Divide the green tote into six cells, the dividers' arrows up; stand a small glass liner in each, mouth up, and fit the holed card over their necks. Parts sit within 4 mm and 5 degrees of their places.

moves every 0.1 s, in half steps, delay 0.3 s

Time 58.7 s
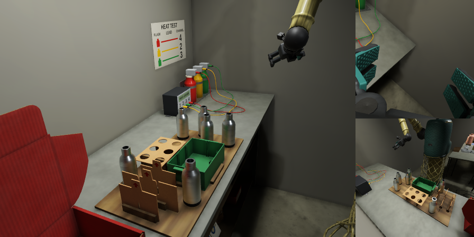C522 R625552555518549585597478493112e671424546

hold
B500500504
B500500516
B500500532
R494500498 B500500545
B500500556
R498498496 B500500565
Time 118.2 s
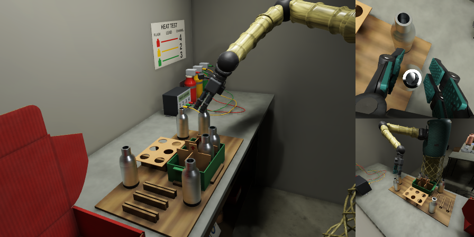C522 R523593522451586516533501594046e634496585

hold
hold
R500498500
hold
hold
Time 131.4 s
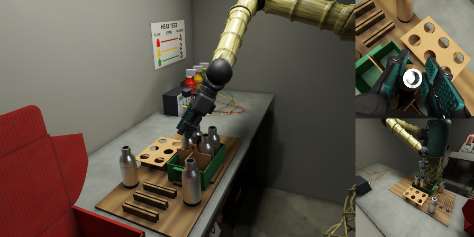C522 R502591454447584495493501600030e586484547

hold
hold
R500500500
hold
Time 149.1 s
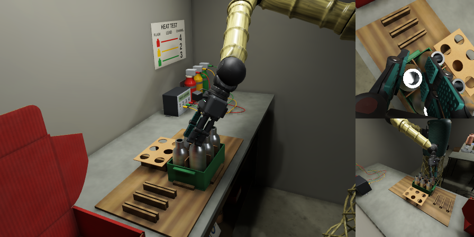C522 R509588430448585488479501598030e578479534

hold
R502502500
hold
hold
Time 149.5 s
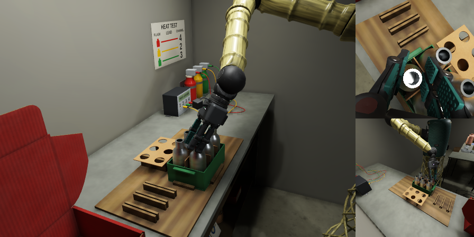C522 R509592430448584488479501598030e576481533

R500500500
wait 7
R500500500500500500512
hold
hold
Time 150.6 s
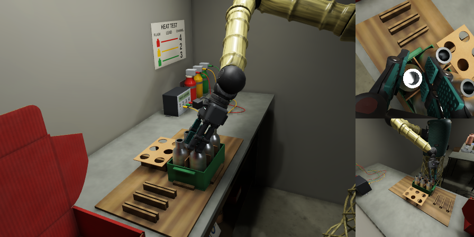C522 R509592430448585488479501598030e577481533

hold
hold
hold
R500480498
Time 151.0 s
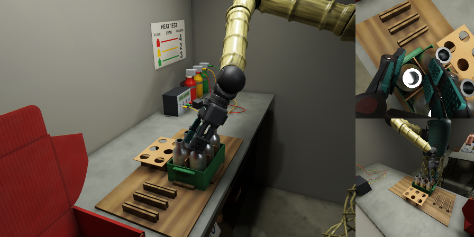C522 R509592431448585488479501598042e577482534

R502460498
R500454504
R497460516502500502496
R491472539505498510500
R485484559506496521495
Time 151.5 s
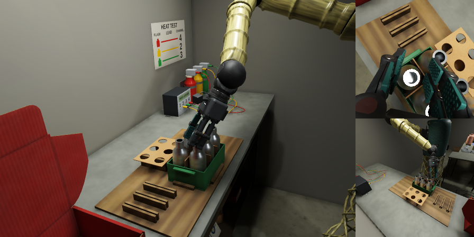C522 R509585431448584488479501598042e579477534

R487492561510494529500
R488494553513492533500
R489496543513492533500
R489498537513490533496
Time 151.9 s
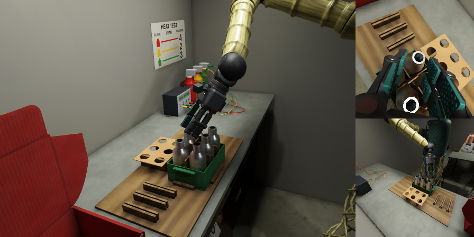C522 R507581442437577491477493597036e585477543

R491500537516490531500
R491498539516490531500
R491498539516488531500
R491500539516486531497
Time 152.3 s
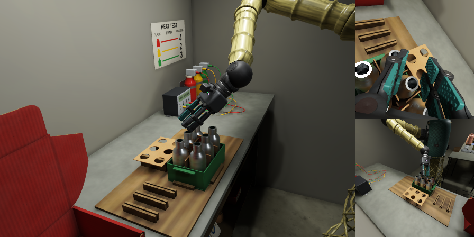C522 R504580451420560493474476593032e589483550

R491498539518486531500
R491498541518486529500
R491500539518486529500
R493498540520486528497
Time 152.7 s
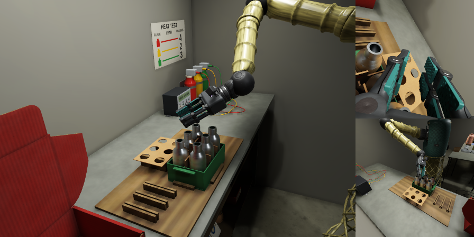C522 R502580461409541491472458586029e594490558

R493500540520484528500
R491502539520484526500
R491506539520484526500
R491510535522482526500
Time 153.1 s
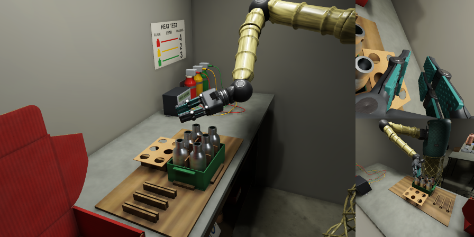C522 R500579470404523485474440576026e600497566

R493518536522482524500
R493520534522482522500
R493522532525482520500
R496524530525482520500
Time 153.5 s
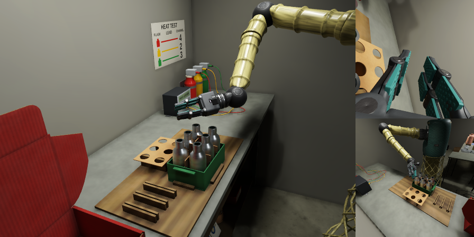C522 R498582478403508475478424561026e606503571

R496526528525482520500
R496528526525482518500
R494528524527482518500
R494528524527482518500
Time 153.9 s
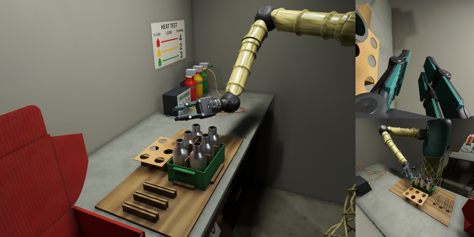C522 R497587485407499463484411542026e609507574

R496530524527482516500
R496534524527484514500
R494542530529484514500
R493550534527484512500
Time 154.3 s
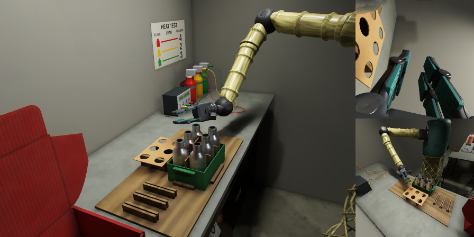C522 R496594491413496450492403521026e609509574

R494552530519488508500
R496544520510494505500
R499524508
R500506500502500500500
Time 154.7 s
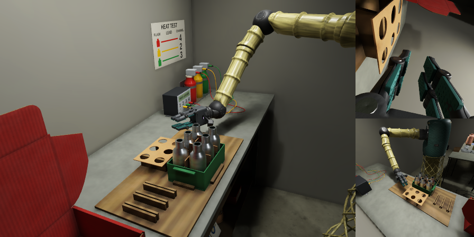C522 R495605498420499440499400502026e605511572

hold
hold
R500516500
R500532500500502500497
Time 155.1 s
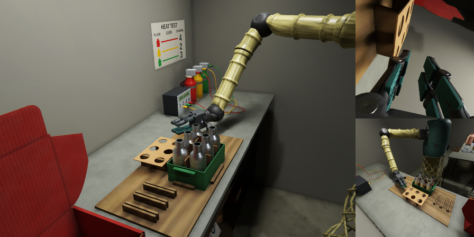C522 R495608499421500439500400500026e604512571

R498542498
R496544496
R489534491
R481518484
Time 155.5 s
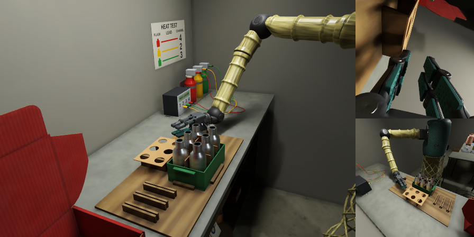C522 R494614499420500440500400500023e601516569

R477506480
R479500482e487508489
R483498485e492504493
R491498491
